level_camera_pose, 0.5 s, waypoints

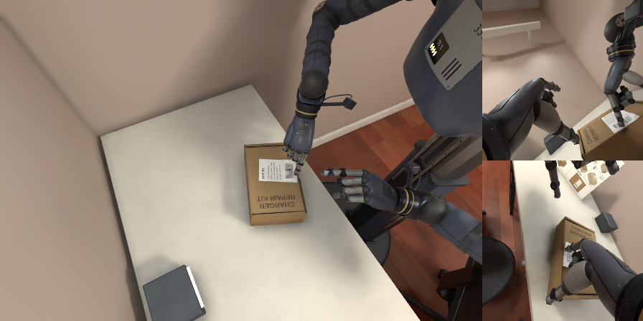R 178 685 435, 3 100 8, -27 8 -96, 72, tips 15 -12 123, 15 107 123, 7 44 75, -10 40 66, -21 39 60. L 218 581 282, -85 49 19, 48 87 -10, 72, tips 15 12 123, 15 -106 124, 6 -44 74, -10 -41 66, -21 -39 60. Base. Camera 776, 0 85 52, 100 0 0
R544671359503600508473508404072t500500500i500500500m500500500r500500500l500500500 L555645321415549519548587490072t500500500i500500500m500500500r500500500l500500500 B500500500

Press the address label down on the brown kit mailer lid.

R544673354503600509473509404072i500499501 L555645320415549519548587490072m500501499
